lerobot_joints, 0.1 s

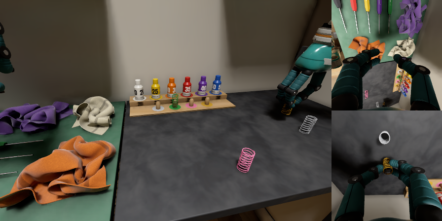R joints 60 95 -56 103 89 -64 -63, 459 -451 65, 13 0 -99, 1 100 0, 13, tips 0 -15 145, 12 13 146, -12 16 147. L joints 115 73 -89 132 -101 73 84, 444 160 183, 34 -2 -94, 94 -6 34, 30, tips 0 24 145, 12 -24 146, -12 -23 146. Torso joints 431. Base. Head -14 29. Camera 191 -22 233, 85 -22 -48, -25 -97 0
{"right_j1.pos": 59.8, "right_j2.pos": 95.3, "right_j3.pos": -56.1, "right_j4.pos": 103.4, "right_j5.pos": 89.3, "right_j6.pos": -64.0, "right_j7.pos": -62.6, "right_grip.pos": 10, "right_thumb_x.pos": 0.0, "right_thumb_y.pos": -15.5, "right_thumb_z.pos": 145.3, "right_index_x.pos": 11.5, "right_index_y.pos": 13.5, "right_index_z.pos": 146.0, "right_middle_x.pos": -11.5, "right_middle_y.pos": 15.8, "right_middle_z.pos": 146.7, "left_j1.pos": 115.1, "left_j2.pos": 73.3, "left_j3.pos": -88.6, "left_j4.pos": 132.4, "left_j5.pos": -101.4, "left_j6.pos": 73.3, "left_j7.pos": 83.6, "left_grip.pos": 24, "left_thumb_x.pos": 0.0, "left_thumb_y.pos": 23.7, "left_thumb_z.pos": 145.3, "left_index_x.pos": 11.5, "left_index_y.pos": -23.5, "left_index_z.pos": 146.3, "left_middle_x.pos": -11.5, "left_middle_y.pos": -22.9, "left_middle_z.pos": 146.2, "t1.pos": 431.3, "forward.pos": 0.0, "left.pos": 0.0, "turn_left.pos": 0.0, "pan.pos": -14.2, "tilt.pos": 28.6}

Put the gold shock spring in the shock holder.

{"right_j1.pos": 62.7, "right_j2.pos": 92.5, "right_j3.pos": -55.0, "right_j4.pos": 103.0, "right_j5.pos": 88.8, "right_j6.pos": -67.9, "right_j7.pos": -60.5, "right_grip.pos": 0, "right_thumb_x.pos": 0.0, "right_thumb_y.pos": -12.2, "right_thumb_z.pos": 144.1, "right_index_x.pos": 11.5, "right_index_y.pos": 12.2, "right_index_z.pos": 145.0, "right_middle_x.pos": -11.5, "right_middle_y.pos": 10.9, "right_middle_z.pos": 144.6, "left_j1.pos": 115.0, "left_j2.pos": 73.3, "left_j3.pos": -88.6, "left_j4.pos": 132.4, "left_j5.pos": -101.4, "left_j6.pos": 73.3, "left_j7.pos": 83.5, "left_grip.pos": 24, "left_thumb_x.pos": 0.0, "left_thumb_y.pos": 23.6, "left_thumb_z.pos": 145.4, "left_index_x.pos": 11.5, "left_index_y.pos": -23.2, "left_index_z.pos": 146.3, "left_middle_x.pos": -11.5, "left_middle_y.pos": -22.8, "left_middle_z.pos": 146.2, "t1.pos": 431.2, "forward.pos": 0.1, "left.pos": -0.1, "turn_left.pos": 0.0, "pan.pos": -14.2, "tilt.pos": 28.6}
